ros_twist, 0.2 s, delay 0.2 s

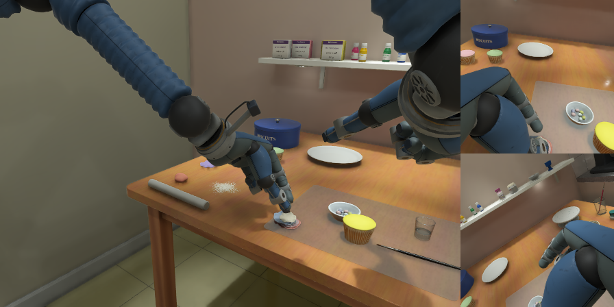R 680 -485 270, 47 70 -54, 80 -59 -6, 87, tips 27 -5 198, 27 146 200, 11 70 120, -18 64 107. L 728 -294 63, 19 -54 -82, -93 -37 4, 4, tips 26 -53 198, 30 -96 200, 11 -70 120, -18 -65 107. Camera 88 -616 421, 75 57 -33, 61 -80 1

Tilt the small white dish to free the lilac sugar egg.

right_twist: {linear: {x: 0.000, y: -0.001, z: 0.000}, angular: {x: 0.00, y: 0.00, z: 0.00}}
right_gripper: {position: 0.061}
right_thumb: {thumb_x: 0.000, thumb_y: 0.040, thumb_z: -0.001}
right_index: {index_x: 0.000, index_y: -0.035, index_z: 0.001}
right_middle: {middle_x: 0.000, middle_y: 0.000, middle_z: 0.000}
right_ring: {ring_x: 0.000, ring_y: 0.000, ring_z: 0.000}
left_twist: {linear: {x: 0.029, y: 0.148, z: 0.091}, angular: {x: 0.08, y: 0.00, z: -0.65}}
left_gripper: {position: 0.004}
left_thumb: {thumb_x: 0.000, thumb_y: 0.000, thumb_z: 0.000}
left_index: {index_x: 0.000, index_y: 0.000, index_z: 0.000}
left_middle: {middle_x: 0.000, middle_y: 0.000, middle_z: 0.000}
left_ring: {ring_x: 0.000, ring_y: 0.000, ring_z: 0.000}
